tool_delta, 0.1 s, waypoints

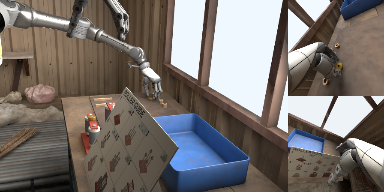R -110 99 718, 0 100 0, 100 0 -8, 104, tips 9 -10 133, 25 112 135, 7 113 135, -11 113 131. L 58 531 1515, 0 100 0, -82 0 58, 31, tips 15 -27 134, 26 -75 135, 7 -75 135, -11 -43 72. Base. Camera 569, 1 33 94, 100 -4 0

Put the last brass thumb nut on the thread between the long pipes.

R500500500500500498500 L500500512499500500492t500497500i500503500m500503500r500500500 B500500501
